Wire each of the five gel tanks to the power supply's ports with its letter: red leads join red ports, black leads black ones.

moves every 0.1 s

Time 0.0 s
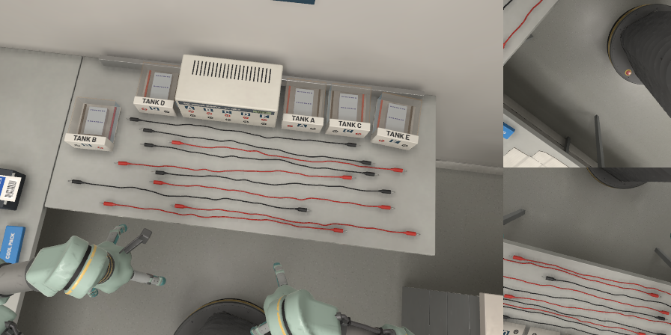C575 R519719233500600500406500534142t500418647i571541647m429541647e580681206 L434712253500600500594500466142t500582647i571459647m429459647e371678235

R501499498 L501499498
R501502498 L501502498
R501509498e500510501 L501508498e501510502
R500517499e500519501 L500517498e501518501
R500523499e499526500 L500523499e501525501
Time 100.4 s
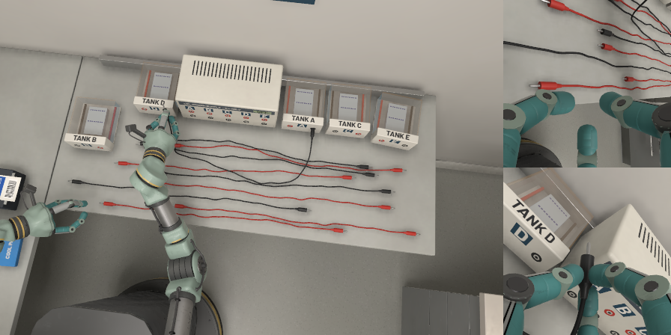C575 R437773361508544590596473505009t500488646i509505646m488508647e456778251 L376777294564564541554423535026t500521647i518490647m482490646e274733242

R527557488495527499500
R527558491495527499500m511493494
R524557496495525499500
R519553505496523499500
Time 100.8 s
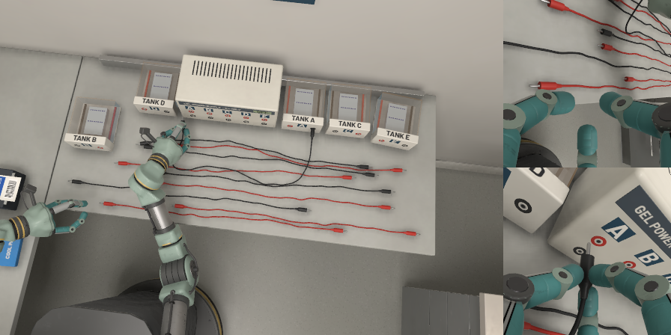C575 R445791359532548582594472480009t500488646i509505646m488508647e450783247 L376777294564564541554423535026t500521647i518490647m482490646e274733242

R513543509497518499500
R507527508t500509496i489494494
Rt500510495i487493492m513492492
R502504500t500509496i489494494m511492494
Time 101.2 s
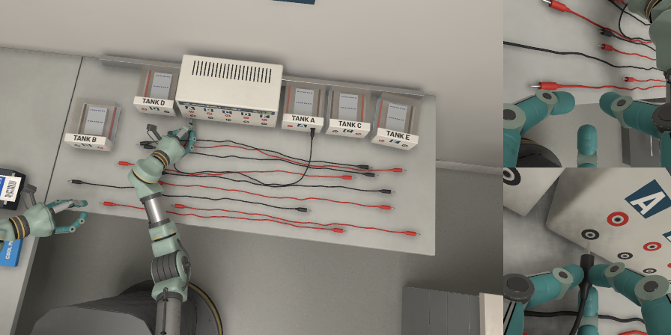C575 R448800362542549576590470469009t500488646i509505646m488508646e445778250 L376778294564564541554423535026t500521647i518490647m482490646e274733242

Rt500508496m510493494
hold
hold
R501498500
R502498502500501500500
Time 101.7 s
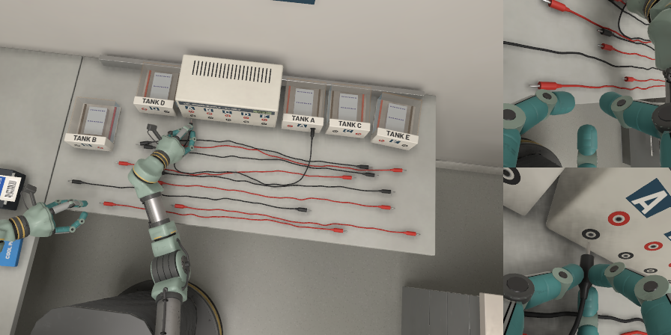C575 R448800362542549576590471469009t500488646i509505646m488508646e445778250 L376777294564564541554423535026t500521647i518490647m482490646e274733242

R502498503
R502499504501501500500
R502499504
R502498505
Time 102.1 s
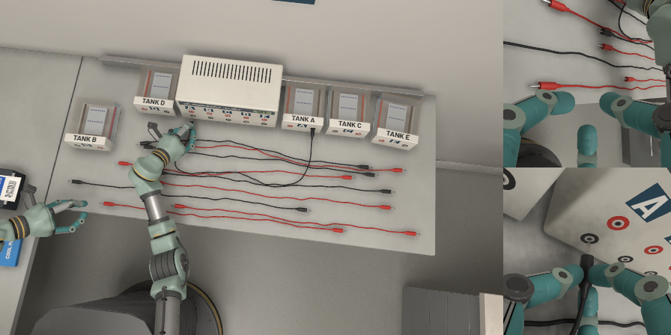C575 R448800364543549576590471468009t500488646i509505646m488508646e444776251 L376777294564564541554423535026t500521647i518490647m482490646e274733242

R502498506
R502498506
hold
hold
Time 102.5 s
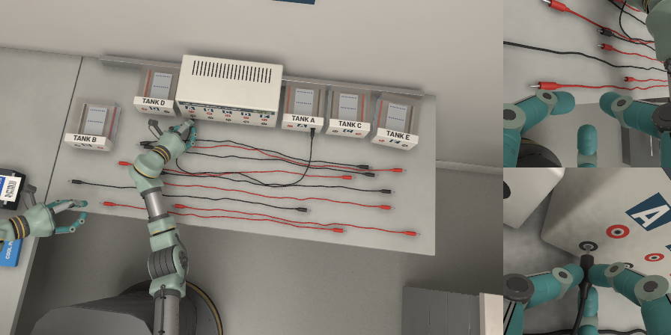C575 R448800366543549576590471467009t500488646i509505646m488508646e444773253 L376777294564564541554423535026t500521647i518490647m482490646e274733242

hold
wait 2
R501498502
R501498505
R501498506t500509496m511492494
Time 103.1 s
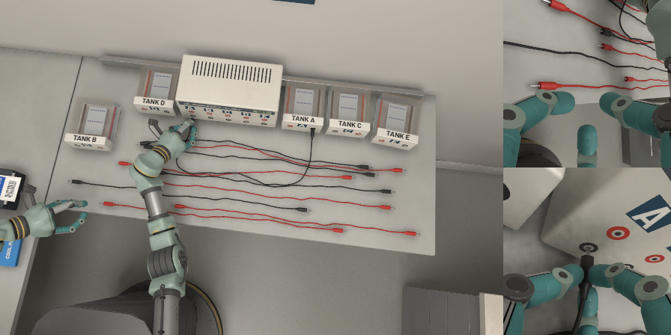C575 R448800366543549576590471468009t500488646i509505646m488508646e443772254 L376777294564564541554423535026t500521647i518490647m482490646e274733242

R502498506t500510495i488493492m513491492
R502498504t500511494i487492491m515491491
Ri486492491m516490491
Rt500511494m516491491
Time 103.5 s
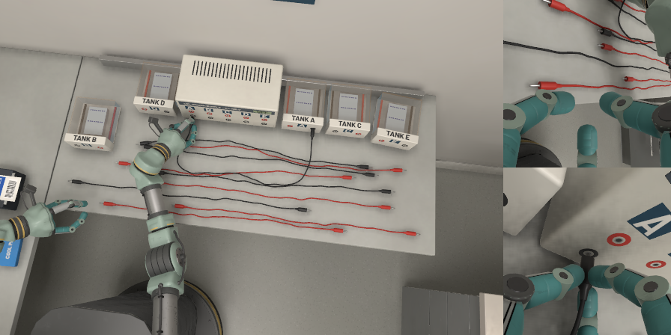C575 R448800368543549576590470468008t500488646i508505646m487508646e443769255 L376777293564564541554423535026t500521647i518490647m482490646e274733242

hold
hold
Rt500505497i493496496m508495496
R501498499t500499500i500499500m500499500
Rt500498500i501501500m499501500
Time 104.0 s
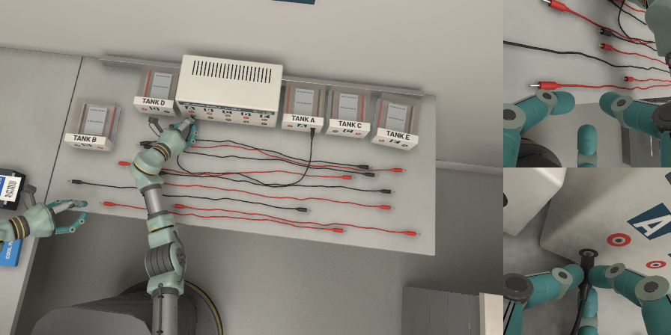C575 R448800368543549576590470468009t500488646i508505646m487508647e443769255 L376777293564564541554423535026t500521647i518490647m482490646e274733242

R501498497500499501500t500498500i503501500m498501500
R503498494501493500500t500497500i503501500m498501500
R504498490503487500500e528531484
R505498488504481499500t500499500
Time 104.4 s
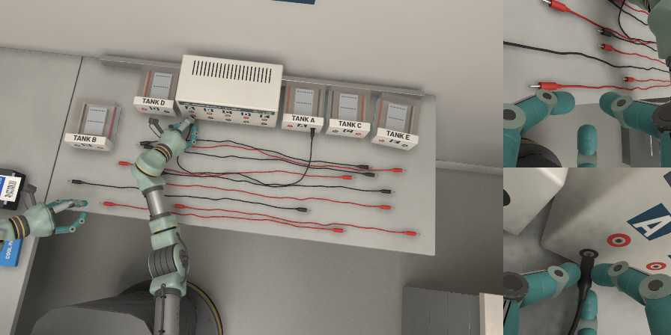C575 R449800367540548578591471472016t500484646i511506646m484510647e446773253 L376778294564564541554423535026t500521647i518490647m482490646e274733242

R504498489505478498500t500499500i503502500m501499499
R503498491505477498500
R502499493505477498500t500503501i499500501m504497500
R502498494505477498500t500503499i495497498m505497498
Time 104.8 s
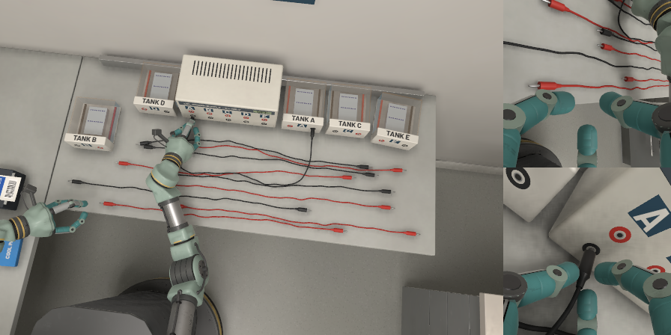C575 R449800365524544586595470489017t500484646i514508646m485509646e458783247 L376777294564564541554423535026t500521647i518490647m482490646e274733242

R502498494504478499500t500511495i485491492m514492492
R502499494503484499500t500505500i496498500m504498500
R501498495502490500500t500501502m500500503
Rt500501502
